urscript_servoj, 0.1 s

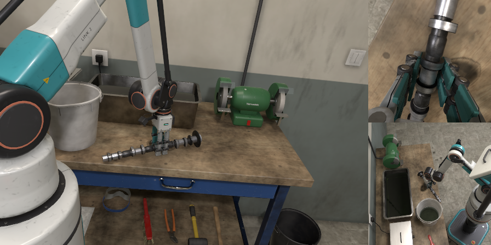R joints -15 52 162 0 90 36, 563 144 25, 0 0 -100, 35 94 0, 34. Torso joints 280. Camera -55 -505 632, 66 58 -48, 69 -71 11
servoj([-0.2619, 0.9040, 2.8261, 0.0022, 1.5651, 0.6214])
rq_move(184)
set_torso([0.280])

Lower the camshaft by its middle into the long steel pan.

servoj([-0.2637, 0.8320, 2.7625, 0.0019, 1.5660, 0.6277])
rq_move(255)
